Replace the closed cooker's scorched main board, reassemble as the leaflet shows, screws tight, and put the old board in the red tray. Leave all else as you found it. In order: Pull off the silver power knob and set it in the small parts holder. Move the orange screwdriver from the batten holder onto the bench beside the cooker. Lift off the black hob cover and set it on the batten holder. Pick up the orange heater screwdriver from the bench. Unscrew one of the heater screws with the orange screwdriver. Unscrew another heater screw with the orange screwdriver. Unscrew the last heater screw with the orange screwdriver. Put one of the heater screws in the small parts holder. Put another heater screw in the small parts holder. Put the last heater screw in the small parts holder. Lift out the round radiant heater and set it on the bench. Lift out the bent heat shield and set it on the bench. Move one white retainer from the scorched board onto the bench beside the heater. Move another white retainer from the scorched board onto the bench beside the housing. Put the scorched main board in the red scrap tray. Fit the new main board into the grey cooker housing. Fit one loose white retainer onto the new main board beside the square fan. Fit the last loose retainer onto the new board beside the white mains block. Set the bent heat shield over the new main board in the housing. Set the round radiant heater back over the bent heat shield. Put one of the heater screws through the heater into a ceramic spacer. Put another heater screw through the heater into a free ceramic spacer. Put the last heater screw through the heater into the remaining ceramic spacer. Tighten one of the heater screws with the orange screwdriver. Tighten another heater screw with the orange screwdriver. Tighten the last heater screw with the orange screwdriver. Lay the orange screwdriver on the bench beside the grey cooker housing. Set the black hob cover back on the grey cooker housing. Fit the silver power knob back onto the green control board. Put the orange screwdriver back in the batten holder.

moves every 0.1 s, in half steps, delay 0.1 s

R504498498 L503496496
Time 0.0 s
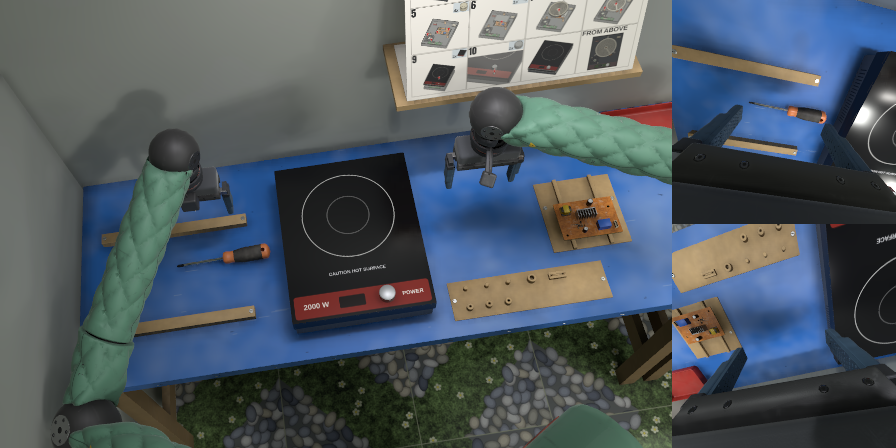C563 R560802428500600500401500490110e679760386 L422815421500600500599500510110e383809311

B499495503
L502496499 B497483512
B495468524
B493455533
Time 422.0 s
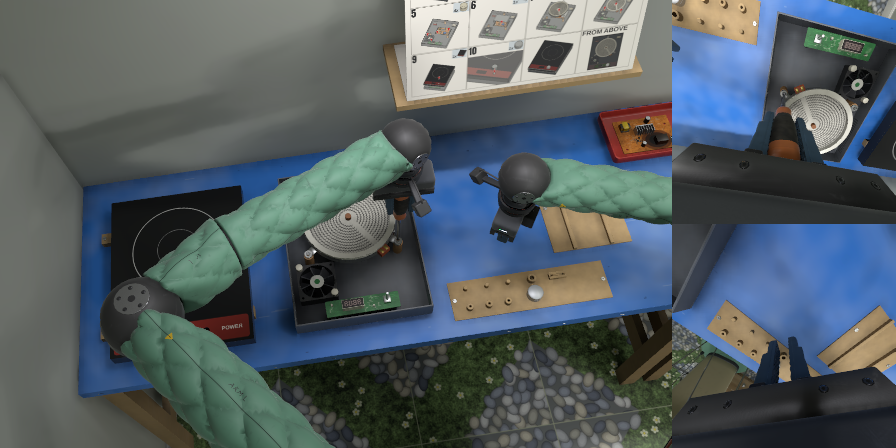C563 R574825410500600500545500589014e697783384 L521804415500600500401500488029e424738335

L498496496500430500500e508506507
L499498498500402500500
L499496498500390500500
L501498497500386500500
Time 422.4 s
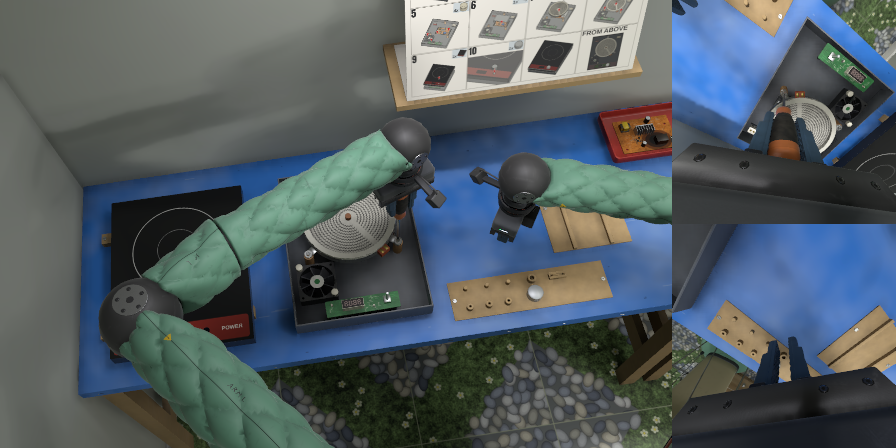C563 R574825410500600500545500589014e697783384 L521803415500600500417500445029e424738334

L500498496500388500500e506518504
L501498497500386500500
L499496498500386500500
L501498497500388500500e506516504
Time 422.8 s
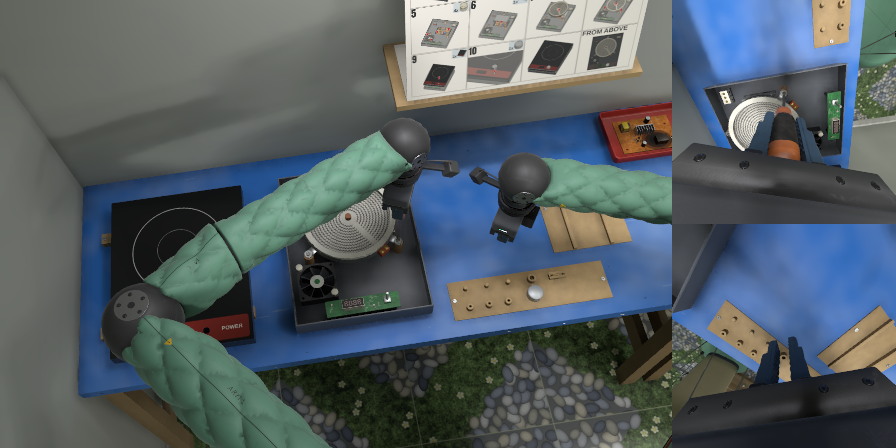C563 R574825410500600500545500589014e697783384 L521803415500600500485500401029e424742334

L501496497500388500500
L501496497500386500500
L501498497500386500500
L501498497500388500500e509520504
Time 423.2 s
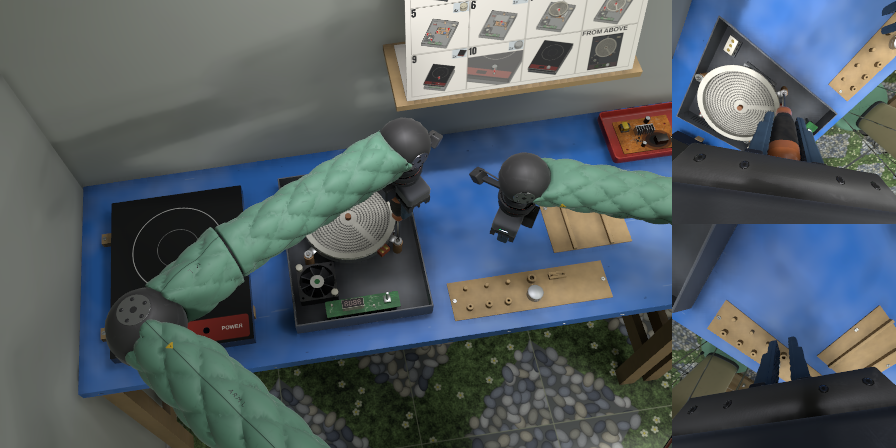C563 R574825410500600500545500589014e697783384 L521803415500600500563500422029e425745333

L501498497500388500500
L499496498500386500500
L501496497500386500500e508522503
L501498497500384500500
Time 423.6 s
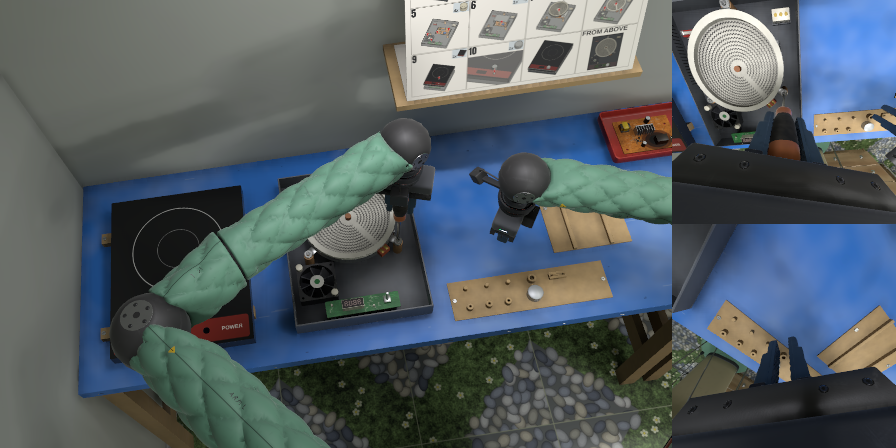C563 R574825410500600500545500589014e697783384 L521803415500600500600500492029e425749333

L501496497500388500500
L501498497500386500500e511524504
L501498497500386500500
L500496500500386500500
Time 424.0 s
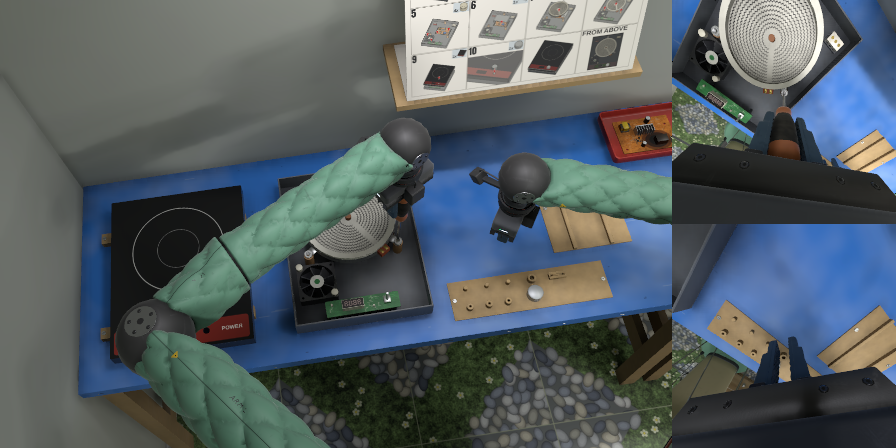C563 R574825410500600500545500589014e697783384 L521803415500600500573500569029e426753332

L499496498500386500500e511524504
L501498497501394502500
L501504497501432502500
L501512497500478500500
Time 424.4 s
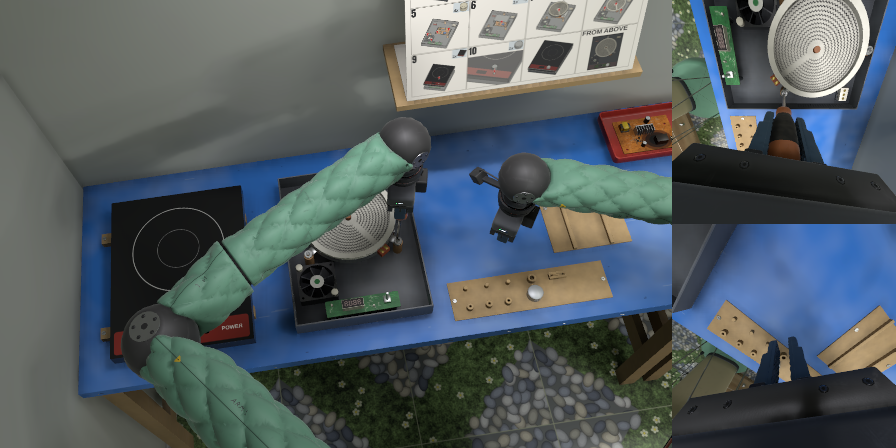C563 R574825410500600500545500589014e697783384 L521803415500600500500500600029e427757332

L499510498500514500500
L499504498500538500500
L498504496500570500500e501488506
L498504496500600500500
